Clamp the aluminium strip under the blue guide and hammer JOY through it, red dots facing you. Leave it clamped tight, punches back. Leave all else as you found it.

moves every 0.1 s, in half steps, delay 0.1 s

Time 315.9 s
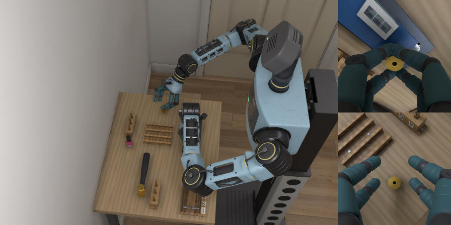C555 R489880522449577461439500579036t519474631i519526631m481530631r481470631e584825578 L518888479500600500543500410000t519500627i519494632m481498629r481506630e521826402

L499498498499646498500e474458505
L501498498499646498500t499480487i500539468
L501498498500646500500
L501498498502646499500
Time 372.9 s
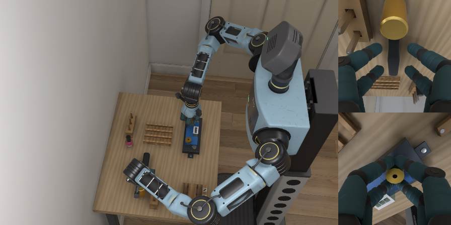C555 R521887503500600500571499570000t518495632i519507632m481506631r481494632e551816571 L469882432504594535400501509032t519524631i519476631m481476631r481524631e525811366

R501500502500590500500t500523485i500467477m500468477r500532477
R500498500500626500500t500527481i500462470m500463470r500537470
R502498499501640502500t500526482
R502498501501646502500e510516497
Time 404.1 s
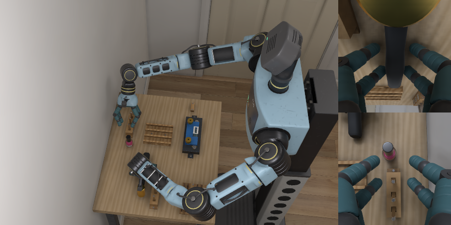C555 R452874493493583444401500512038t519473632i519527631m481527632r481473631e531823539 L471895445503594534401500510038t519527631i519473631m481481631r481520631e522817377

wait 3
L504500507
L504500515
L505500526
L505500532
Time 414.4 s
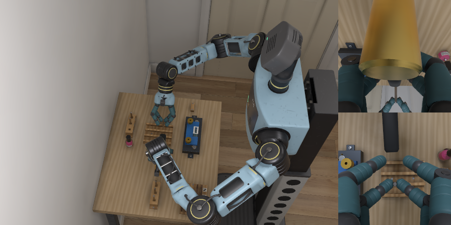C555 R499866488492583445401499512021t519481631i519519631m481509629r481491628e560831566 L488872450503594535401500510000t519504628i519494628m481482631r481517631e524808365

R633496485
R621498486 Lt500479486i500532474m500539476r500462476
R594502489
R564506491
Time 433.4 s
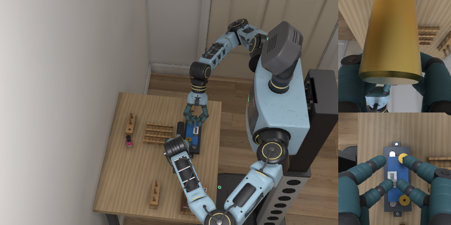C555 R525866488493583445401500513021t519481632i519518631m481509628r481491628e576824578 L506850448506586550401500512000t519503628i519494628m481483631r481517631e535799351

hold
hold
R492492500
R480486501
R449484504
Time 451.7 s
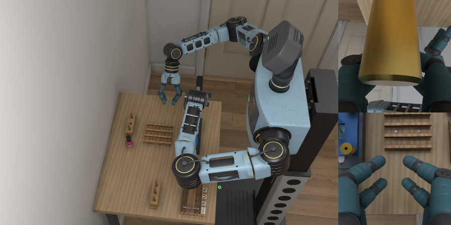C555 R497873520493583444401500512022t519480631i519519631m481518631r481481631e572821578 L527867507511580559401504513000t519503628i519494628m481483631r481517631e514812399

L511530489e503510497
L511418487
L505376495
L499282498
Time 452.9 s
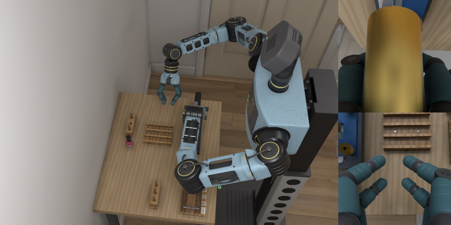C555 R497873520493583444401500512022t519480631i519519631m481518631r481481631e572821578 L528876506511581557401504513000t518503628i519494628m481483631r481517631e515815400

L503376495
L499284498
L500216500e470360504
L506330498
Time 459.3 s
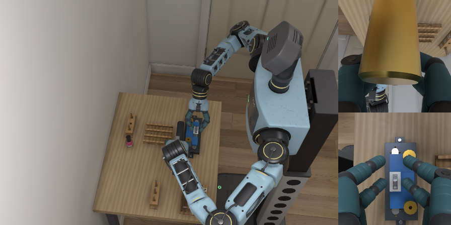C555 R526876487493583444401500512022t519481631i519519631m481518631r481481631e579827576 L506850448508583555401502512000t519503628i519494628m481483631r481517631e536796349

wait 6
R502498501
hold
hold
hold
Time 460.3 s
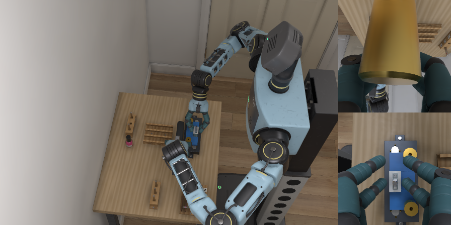C555 R526877487493583444401500512022t519481631i519519631m481518631r481481631e579827576 L506850448508583555401502512000t519503628i519494628m481483631r481517631e536796349

Rm500488497r500512498
Rm500485494r500515494
Rm500485494r500515494
Rm500486493r500514493
Rm500486493r500514493
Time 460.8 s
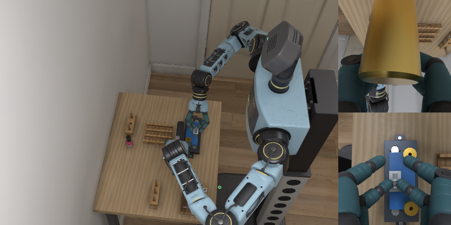C555 R526877487493583444401500512022t519481631i519519631m481509628r481491628e579827576 L506850448508583555401502512000t519503628i519494628m481483631r481517631e536796349

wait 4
R502490501
R502478501
R502464501
R502452499
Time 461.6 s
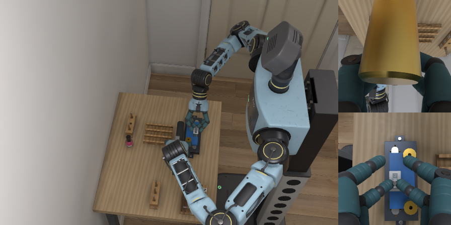C555 R526874487493583444401500512022t519481631i519519631m481509628r481491628e579826577 L506850448508583555401502512000t519503628i519494628m481483631r481517631e536796349

R498446501
R494444502
R493456512
R495470520502500499500
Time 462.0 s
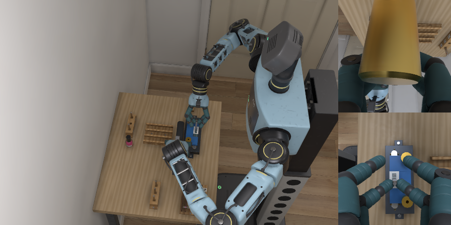C555 R525865488493583444401500512022t519481631i519519631m481509628r481491628e577824578 L506850448508583555401502512000t519503628i519494628m481483631r481517631e536796349

R499494519
R503510512
R504516505
hold
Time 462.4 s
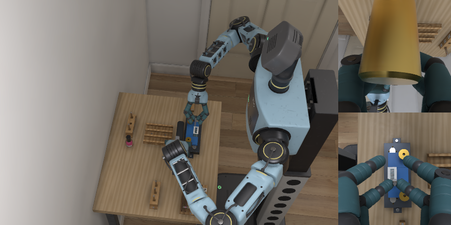C555 R525866490494583445401500512022t519481631i519519631m481509628r481491628e578822579 L506850448508583555401502512000t519503628i519494628m481483631r481517631e536796349

hold
hold
hold
R494490502
R480484503
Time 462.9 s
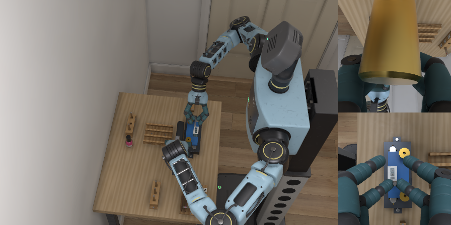C555 R525866490494583445401500512022t519481631i519519631m481509628r481491628e578822579 L506850448508583555401502512000t519503628i519494628m481483631r481517631e536796349

R450484507
R420488511
R392496515
R376502517
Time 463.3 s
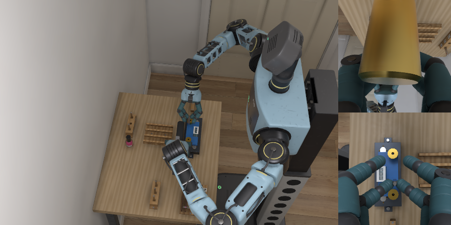C555 R513864492494583445401501512022t519481631i519519631m481509628r481491628e571825576 L506850448508583555401502512000t519503628i519494628m481483631r481517631e536796349

R370508519
R368512519
R368516519
R368518519
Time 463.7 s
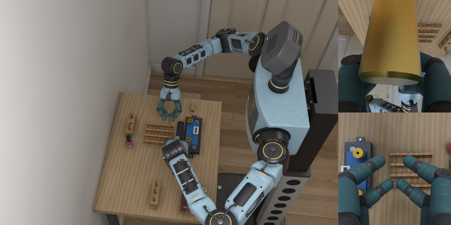C555 R491866495495583445401501512022t519481631i519519631m481509628r481491628e558829567 L506850448508583555401502512000t519503628i519494628m481483631r481517631e536796349

R368522519
R370524519
R376526517
R388526516
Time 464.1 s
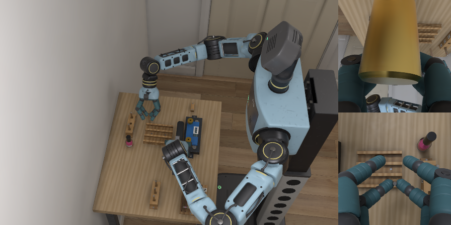C555 R467871499495583444401502511022t519481631i519519631m481509628r481491628e544828556 L505850448508583555401502512000t519503628i519494628m481483631r481517631e536796349

R416522512
R444518509
R472512505
hold
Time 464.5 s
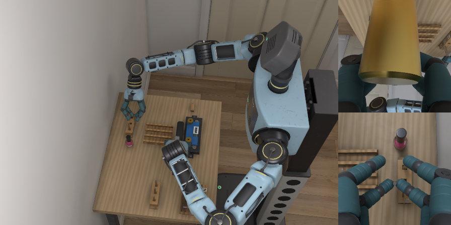C555 R457873500494583445401501512022t519481631i519519631m481509628r481491628e536825547 L505850447508583555401502512000t519503628i519494628m481483631r481517631e536796349

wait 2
R502498501
hold
R499498502
R493500504
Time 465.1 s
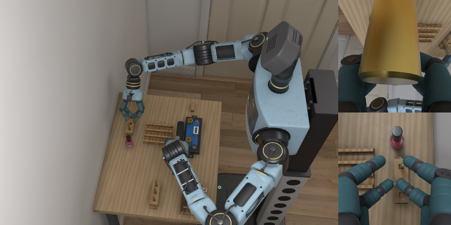C555 R457874500494583445401500512022t519481631i519519631m481509628r481491628e536825547 L506850448508583555401502512000t519503628i519494628m481483631r481517631e536796349

R486504504
R483506505
R485508504
R491510505
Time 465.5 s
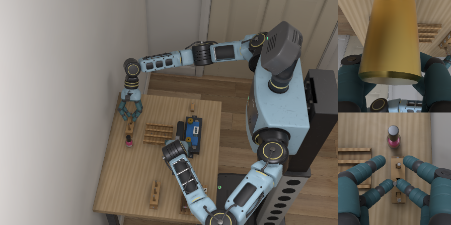C555 R454875501494583445401501512022t519481631i519519631m481509628r481491628e533823544 L506850448508583555401502512000t519503628i519494628m481483631r481517631e536796349

R499514502
R502520501
R504524501
R504528501
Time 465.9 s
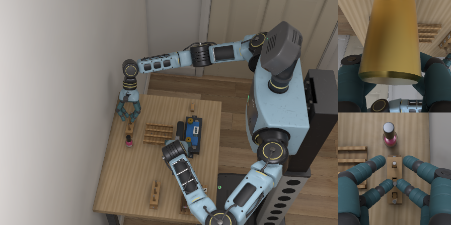C555 R453878501494583445401501512022t519481631i519519631m481509628r481491628e532823542 L506850448508583555401502512000t519503628i519494628m481483631r481517631e536796349

R502524501
hold
hold
hold
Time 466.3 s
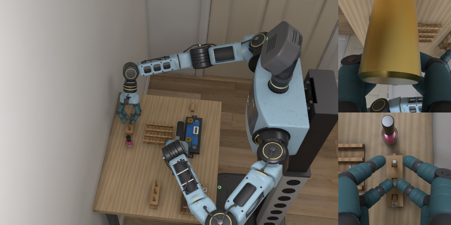C555 R453881501494583445401501512022t519481631i519519631m481509628r481491628e532824541 L506850448508583555401502512000t519503628i519494628m481483631r481517631e536796349

hold
hold
R504498499m500490495r500510495
Rm500496499r500503499
Rt500499500i500501500m500501500r500499500
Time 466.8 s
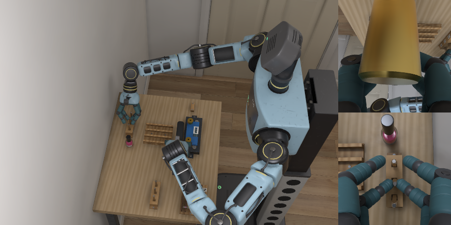C555 R453881501494583445401500512022t519481631i519519631m481510629r481490628e532824541 L506850448508583555401502512000t519503628i519494628m481483631r481517631e536796349

R504498501t500496500i500504500m500503500r500497500
Rt500497500i500502500
hold
Rm500505501r500496501
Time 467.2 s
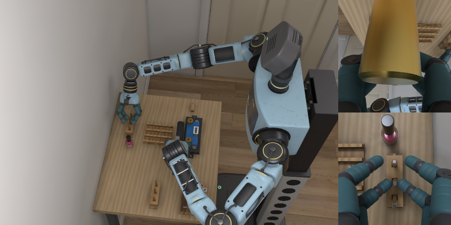C555 R453881501494583445401500512028t519477632i519521631m481512628r481488628e532824541 L506850448508583555401502512000t519503628i519494628m481483631r481517631e536796349

Rt500501500m500507502r500494502
R504496501m500507502r500493503
R504488501r500494502
R502478501m500503501
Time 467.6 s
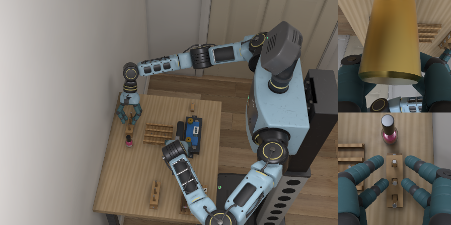C555 R453881501494583445401500512027t519478631i519521631m481519630r481482630e532824541 L506850448508583555401502512000t519503628i519494628m481483631r481517631e536796349

R502462501m500502501
R504450507r500498500
R507454525498500501500
R510468543m500501500
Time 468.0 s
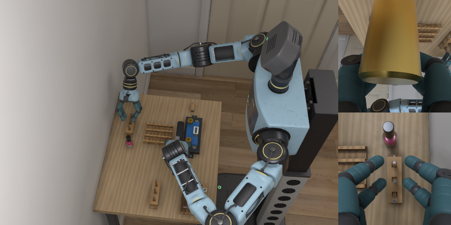C555 R453874503493583445401500512027t519478631i519521631m481521631r481479631e533823544 L506850447508583555401502512000t519503628i519494628m481483631r481517631e536796349

R509490547
R508504537
R506508521498500501500
hold
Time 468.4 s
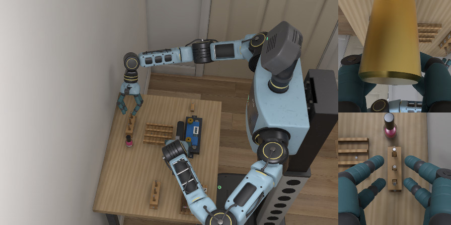C555 R454874509493583444401500512027t519478631i519521631m481521631r481479631e534823547 L506850448508583555401502512000t519503628i519494628m481483631r481517631e536796349

hold
R504500501
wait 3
R504504499
R504512499502498499500
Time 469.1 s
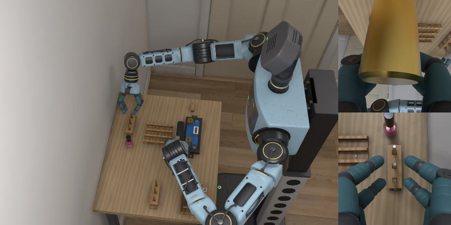C555 R454874509493583444401500512027t519478631i519521631m481521631r481479631e535823547 L506850448508583555401502512000t519503628i519494628m481483631r481517631e536796349

R504522499
R504528499
R502528501
R502524501
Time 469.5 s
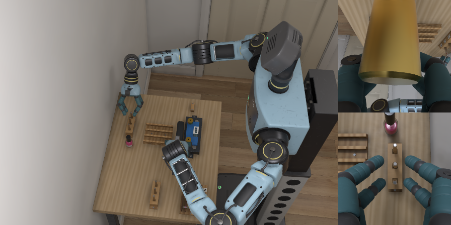C555 R454878509494583445401500511027t519478631i519521631m481521631r481479631e534823545 L506850448508583555401502512000t519503628i519494628m481483631r481517631e536796349

hold
R504506499
hold
hold
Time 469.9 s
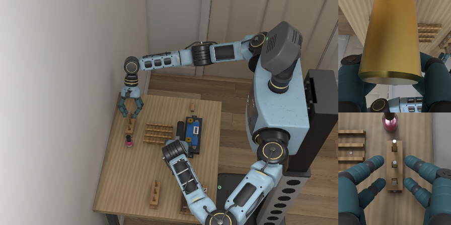C555 R454881509494583445401500511027t519478631i519521631m481521631r481479631e534824544 L506850448508583555401502512000t519503628i519494628m481483631r481517631e536796349

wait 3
R504496501
hold
hold
R504498501
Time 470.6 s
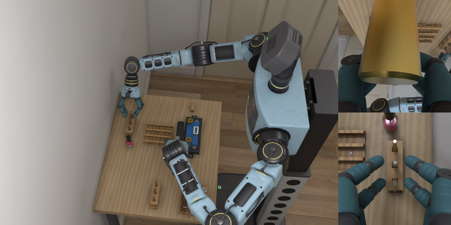C555 R454881509494583445401500511027t519478631i519521631m481521631r481479631e534824544 L506850448508583555401502512000t519503628i519494628m481483631r481517631e536796349

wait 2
Rm500490499r500509500
Rm500485495r500515495
Rm500485495r500515495
Rm500485494r500515494
Rm500486493r500514493
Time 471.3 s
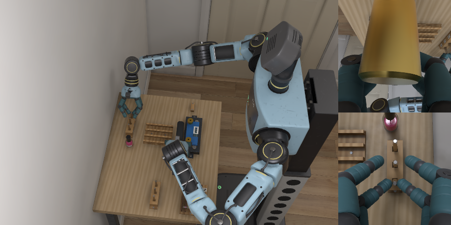C555 R454881509494583445401500511027t519478631i519521631m481510628r481490628e534824544 L506850448508583555401502512000t519503628i519494628m481483631r481517631e536796349

Rm500486493r500514493
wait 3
R504486501
R504472501e499490513
R508456500 Le495492504
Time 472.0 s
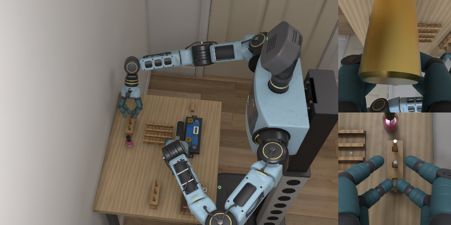C555 R454880509494583445401500511027t519478631i519521631m481509628r481491628e534824545 L506850448508583555401502512000t519503628i519494628m481483631r481517631e536796349

R518448497
R546448487
R579456478
R612466471
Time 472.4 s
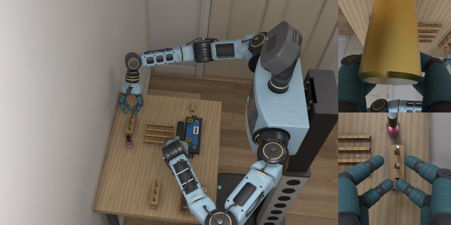C555 R458872508493583445401500512027t519478631i519521631m481509628r481491628e539825553 L505850448508583555401502512000t519503628i519494628m481483631r481517631e536795349

R630472467
R638478465
R637482463
R637486463
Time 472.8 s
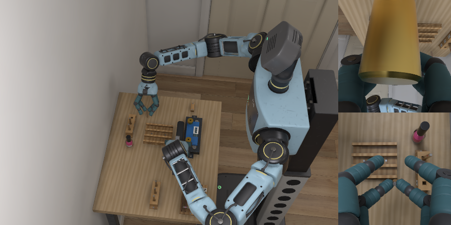C555 R478868502493583445401499512027t519478631i519521631m481509628r481491628e554829565 L506850448508583555401502512000t519503628i519494628m481483631r481517631e536795349

R637488463
R637490463e571486549
R637492463
R629496465
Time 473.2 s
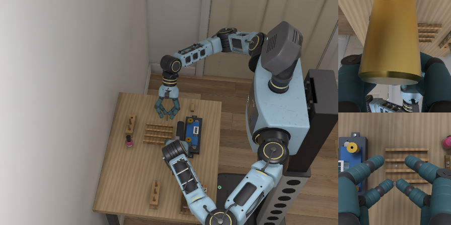C555 R500866496493583445401499512027t519478631i519521631m481509628r481491628e567827573 L506850448508583555401502512000t519503628i519494628m481483631r481517631e535795349

R619498465
R592502473
R566504482
R535504491
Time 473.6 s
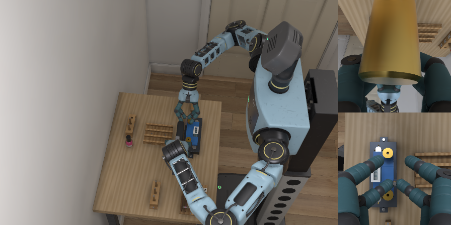C555 R518866491493583445401500512027t519478631i519521631m481509628r481491628e575824578 L506850448508583555401502512000t519503628i519494628m481483631r481517631e535795349

hold
R506502498
hold
hold
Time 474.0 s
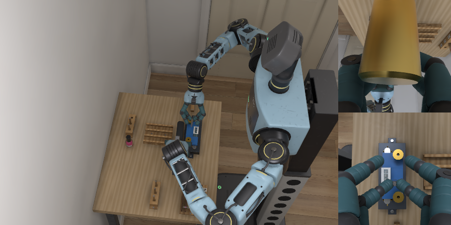C555 R521866490494583445401500511027t519478631i519521631m481509628r481491628e576824578 L506850448508583555401502512000t519503628i519494628m481483631r481517631e535795349

hold
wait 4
R512500499
R522502496
R530502496
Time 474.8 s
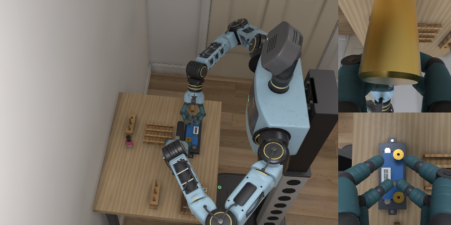C555 R522866490494583445401500511027t519478631i519521631m481509628r481491628e576824578 L506850448508583555401502512000t519503628i519494628m481483631r481517631e535795349

R532502495500502500500
R524508498
R514512498
R506518498
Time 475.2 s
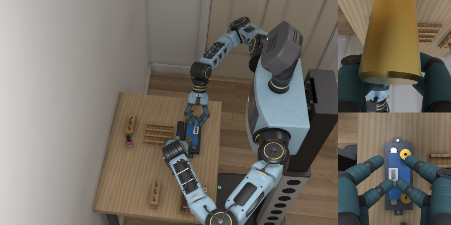C555 R526867489493583445401500512027t519478631i519521631m481509628r481491628e578823579 L506850448508583555401502512000t519503628i519494628m481483631r481517631e535795349

R502524499
R502530499
R502536501
R502536501
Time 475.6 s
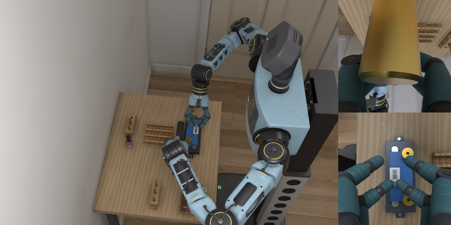C555 R526872489494583445401501512027t519478631i519521631m481509628r481491628e579824578 L506850448508583555401502512000t519503628i519494628m481483631r481517631e535795349

R504532501
R504520499
R502510499
hold
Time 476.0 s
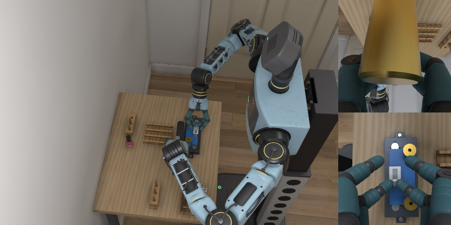C555 R526876489493583445401500512027t519478631i519521631m481509628r481491628e580825578 L506850448508583555401502512000t519503628i519494628m481483631r481517631e535795349

hold
Rm500490495r500510495
Rm500496499r500503499
Rt500502500i500498500m500499500r500501500
Rm500499500r500501500
R502500499t500501500m500499500
R502490499
R502478499
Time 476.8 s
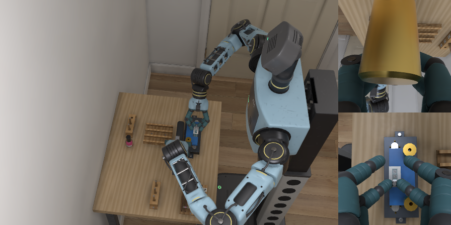C555 R526877489494583445401500512023t519480631i519520631m481510629r481490628e580825578 L506850448508583555401502512000t519503628i519494628m481483631r481517631e535795349

R495462504m500498499r500502499
R483452507 L502496501
R455450516m500497498 L504488505500500500500
R424452527r500503498 L509476516
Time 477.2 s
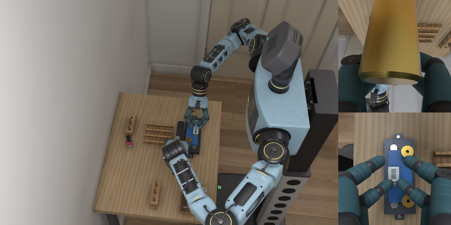C555 R525871490494583445401500512023t519480631i519519631m481509628r481488629e578824578 L506850448508583555401502512000t519503628i519494628m481483631r481517631e535795350

R400460536m500499500r500507497 L517460539
R389466541m500506502r500499500 L524450566500502500500
R385474544t500501500m500508503r500493503 L535444590
R385478544m500509503r500491503 L543444606501500498500e434480570
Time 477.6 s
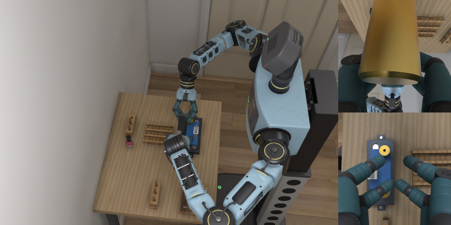C555 R509865496494583445401501512023t519480631i519519631m481510628r481490628e569825575 L508844455509583556401502512000t519503628i519494628m481483631r481517631e530794354

R393484540r500493503 L548444615e430478585
R404488535m500504501 L549446619e431474596
R426496526 L549450619502500499500e437474602
R451502518 L547454620e441476611
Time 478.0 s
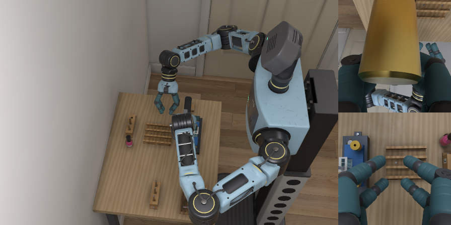C555 R491862502494583444401501512022t519481631i519519631m481518631r481482631e559826570 L515836474509582556401503512000t519503628i519494628m481483631r481517631e518790369

R475504509r500499500 L550456621502500499500e452476619
Rm500501500 L550458621502500499500e461474623
R500500500501500502500 L548462615502500499500e471474616
L543468604502500499500e482480609
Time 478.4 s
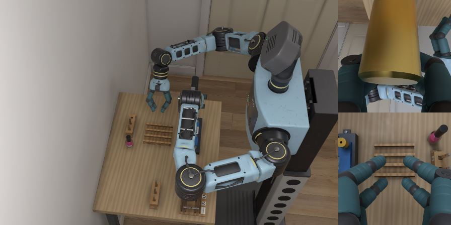C555 R486863504494583444401501512022t519481631i519519631m481519631r481481631e557827569 L523829494510582557401503512000t519503628i519494628m481483631r481517631e511786389

L534478580502500499500e490490586
L524488556502500499500e495498559
L514494527e498498532
Le500502515
